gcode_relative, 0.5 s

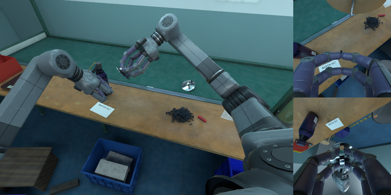R 664 -220 273, 3 79 -61, -99 -5 -11, 4, tips 22 -12 175, 22 11 175, -22 11 174, -22 -11 174. L 672 -114 171, 12 -54 -83, -99 -14 -5, 0, tips 22 5 157, 22 -10 158, -22 -7 156, -22 7 156. Camera 123 -38 639, 64 -34 -69, -47 -88 0

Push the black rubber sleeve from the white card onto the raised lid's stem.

T1 G91 G1 X0.0 Y0.0 Z0.0 A0.0 B0.0 C0.0 S0.0
T2 G91 G1 X-5.8 Y-35.7 Z40.5 A-3.8 B-2.8 C-5.4 S0.0
